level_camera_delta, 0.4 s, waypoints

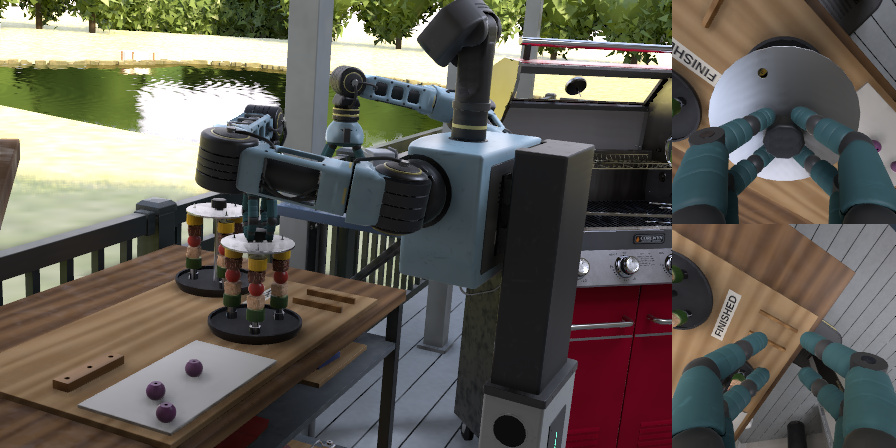R 35 357 1884, 0 100 0, 100 0 9, 27, tips 19 -22 131, 19 22 131, -19 22 131, -19 -22 131. L -129 426 1629, 0 100 0, 25 0 -97, 12, tips 20 13 131, 19 -15 131, -19 -14 131, -19 15 131. Base. Camera 639, 1 24 97, 100 -6 0

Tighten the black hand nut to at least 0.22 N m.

R500500500500500500501t500500500i500500500m500500500r500500500 L500499500500510500517t499509500i500493500m500492500r500508500 B500500500
